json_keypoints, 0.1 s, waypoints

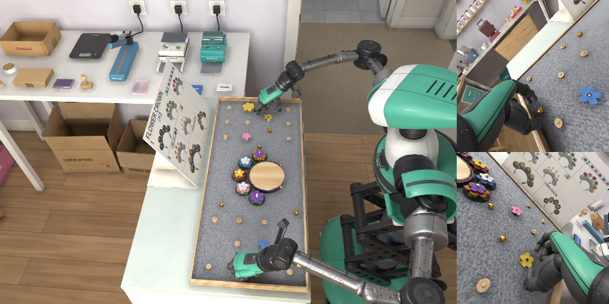R 518 -316 23, 0 1 -100, 97 26 0, 23, tips 16 21 106, 17 74 108, 6 44 74, -10 40 66, -22 39 59. L 557 383 47, -1 0 -100, -99 16 1, 36, tips 15 -21 124, 24 -72 126, 6 -73 125, -10 -41 66, -21 -39 60. Base. Camera 515 883 1190, 10 -64 -76, -99 -9 -5
{"right": {"points": [517.6, -316.7, 142.8, 497.0, -321.2, 22.7, 538.3, -310.0, 22.8], "thumb": [16.1, 20.7, 106.1], "index": [16.7, 73.6, 107.9], "middle": [6.1, 43.5, 74.4], "ring": [-9.7, 39.9, 66.0], "little": [-21.5, 39.0, 59.5]}, "left": {"points": [558.6, 382.6, 167.3, 529.5, 387.6, 47.6, 585.3, 378.7, 47.0], "thumb": [15.1, -21.0, 124.4], "index": [23.6, -72.2, 125.8], "middle": [5.8, -72.7, 125.1], "ring": [-10.0, -40.5, 66.1], "little": [-21.0, -39.3, 59.6]}, "base": [0.0, 0.0, 0.000]}

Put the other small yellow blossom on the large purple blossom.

{"right": {"points": [517.1, -316.6, 136.8, 496.9, -321.2, 16.6, 538.4, -310.0, 16.9], "thumb": [16.1, 20.5, 106.1], "index": [16.7, 73.7, 108.0], "middle": [6.1, 43.5, 74.8], "ring": [-9.8, 39.9, 66.1], "little": [-21.3, 39.0, 59.5]}, "left": {"points": [558.5, 383.4, 167.2, 529.6, 388.0, 47.4, 585.3, 378.6, 46.9], "thumb": [15.2, -20.6, 124.4], "index": [24.5, -73.1, 125.8], "middle": [5.8, -71.9, 125.1], "little": [-21.6, -39.3, 59.0]}, "base": [0.1, 0.2, -0.001]}
